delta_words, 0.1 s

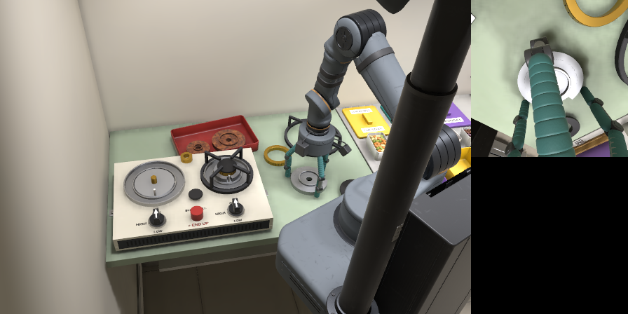R 234 977 980, 0 100 0, -23 0 97, 117. Base. Camera 987, 1 67 74, 100 -1 0

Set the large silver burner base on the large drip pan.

R tipaway 0 close 40 B500500500
